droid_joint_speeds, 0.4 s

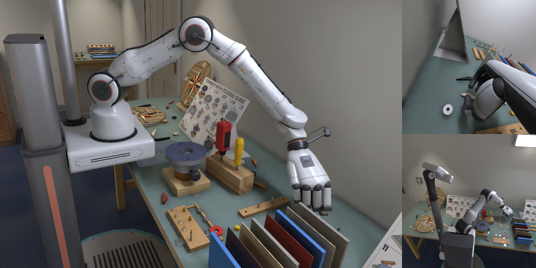R joints 36 51 82 -76 52 115, 569 -535 857, 15 -16 -98, -42 -90 9, 11, tips 25 44 155, 25 90 157, 9 61 105, -14 57 94, -31 55 84. Torso joints 574. Base. Camera -111 -1015 1434, 43 80 -41, 89 -45 4

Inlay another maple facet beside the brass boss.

[0.00, 0.04, -0.01, -0.02, -0.01, 0.03, 0.92, 0.000, 0.000, 0.000, 0.000, 0.000, 0.000, 0.000, 0.000, 0.000, 0.000, 0.000, 0.000, 0.000, 0.000, 0.000, 0.000, 0.000, 0.000, 0.000]
